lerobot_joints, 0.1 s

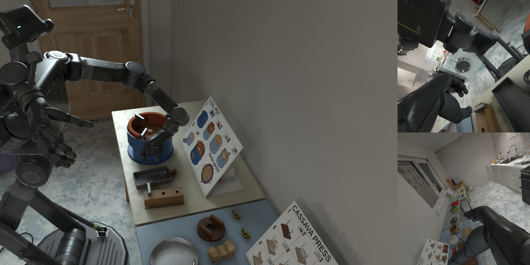R joints 43 121 6 133 77 -93 147, 300 -448 676, 88 -9 -46, -11 -99 -2, 96, tips 15 -12 123, 21 106 124, 4 106 125, -13 107 122, -28 104 102. L joints 72 26 -93 68 132 -85 -132, 402 58 172, -8 -40 -91, 92 32 -22, 30, tips 15 -25 125, 24 -69 126, 6 -70 125, -10 -40 66, -21 -39 60. Torso joints 374. Base. Camera 540 -1094 1194, 4 80 -60, 100 -1 5
{"right_j1.pos": 43.3, "right_j2.pos": 121.3, "right_j3.pos": 5.9, "right_j4.pos": 133.5, "right_j5.pos": 77.2, "right_j6.pos": -93.3, "right_j7.pos": 147.4, "right_grip.pos": 100, "right_thumb_x.pos": 14.9, "right_thumb_y.pos": -12.1, "right_thumb_z.pos": 123.1, "right_index_x.pos": 21.1, "right_index_y.pos": 105.7, "right_index_z.pos": 124.2, "right_middle_x.pos": 3.9, "right_middle_y.pos": 106.3, "right_middle_z.pos": 125.3, "right_ring_x.pos": -12.5, "right_ring_y.pos": 106.7, "right_ring_z.pos": 121.6, "right_little_x.pos": -28.2, "right_little_y.pos": 104.4, "right_little_z.pos": 102.2, "left_j1.pos": 72.0, "left_j2.pos": 25.9, "left_j3.pos": -93.1, "left_j4.pos": 68.4, "left_j5.pos": 132.0, "left_j6.pos": -84.7, "left_j7.pos": -131.7, "left_grip.pos": 31, "left_thumb_x.pos": 15.2, "left_thumb_y.pos": -24.5, "left_thumb_z.pos": 124.7, "left_index_x.pos": 23.6, "left_index_y.pos": -69.0, "left_index_z.pos": 125.6, "left_middle_x.pos": 6.5, "left_middle_y.pos": -69.5, "left_middle_z.pos": 125.1, "left_ring_x.pos": -9.8, "left_ring_y.pos": -40.0, "left_ring_z.pos": 65.7, "left_little_x.pos": -21.4, "left_little_y.pos": -39.3, "left_little_z.pos": 59.6, "t1.pos": 374.2, "forward.pos": 0.0, "left.pos": 0.0, "turn_left.pos": 0.0}

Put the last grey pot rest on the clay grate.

{"right_j1.pos": 43.3, "right_j2.pos": 121.3, "right_j3.pos": 5.9, "right_j4.pos": 133.6, "right_j5.pos": 77.2, "right_j6.pos": -93.3, "right_j7.pos": 147.5, "right_grip.pos": 100, "right_thumb_x.pos": 14.9, "right_thumb_y.pos": -12.0, "right_thumb_z.pos": 123.1, "right_index_x.pos": 21.1, "right_index_y.pos": 105.6, "right_index_z.pos": 124.3, "right_middle_x.pos": 3.9, "right_middle_y.pos": 106.3, "right_middle_z.pos": 125.3, "right_ring_x.pos": -12.6, "right_ring_y.pos": 106.7, "right_ring_z.pos": 121.6, "right_little_x.pos": -28.2, "right_little_y.pos": 104.3, "right_little_z.pos": 102.2, "left_j1.pos": 67.7, "left_j2.pos": 19.7, "left_j3.pos": -93.3, "left_j4.pos": 63.1, "left_j5.pos": 129.3, "left_j6.pos": -82.6, "left_j7.pos": -140.7, "left_grip.pos": 31, "left_thumb_x.pos": 15.3, "left_thumb_y.pos": -24.8, "left_thumb_z.pos": 124.7, "left_index_x.pos": 23.6, "left_index_y.pos": -69.6, "left_index_z.pos": 125.6, "left_middle_x.pos": 6.5, "left_middle_y.pos": -68.9, "left_middle_z.pos": 125.9, "left_ring_x.pos": -9.8, "left_ring_y.pos": -40.2, "left_ring_z.pos": 65.3, "left_little_x.pos": -21.2, "left_little_y.pos": -39.3, "left_little_z.pos": 59.8, "t1.pos": 374.7, "forward.pos": 0.0, "left.pos": 0.3, "turn_left.pos": 0.0}
